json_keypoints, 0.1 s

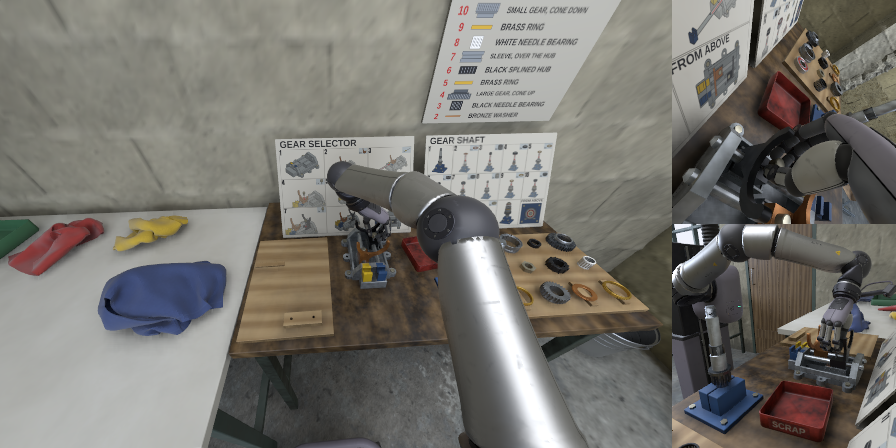R 581 -147 77, -1 3 -100, -20 -98 -3, 5, tips 13 32 104, 18 49 103, 3 50 103, -11 55 102. Base. Camera 135 -7 519, 74 -6 -67, -7 -100 0
{"arm": {"points": [581.9, -151.1, 196.9, 583.6, -135.0, 77.3, 578.5, -159.5, 76.6], "thumb": [12.7, 31.8, 103.8], "index": [17.7, 48.8, 103.1], "middle": [2.9, 50.1, 102.8], "ring": [-10.7, 55.3, 101.7]}, "base": [0.0, 0.0, 0.000]}

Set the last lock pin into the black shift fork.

{"arm": {"points": [581.7, -151.2, 195.4, 583.0, -137.5, 75.7, 578.9, -157.1, 75.1], "thumb": [12.4, 39.7, 101.3], "index": [17.4, 45.7, 102.0], "middle": [3.5, 46.9, 101.5], "ring": [-10.7, 55.2, 101.8]}, "base": [-0.1, 0.1, 0.000]}
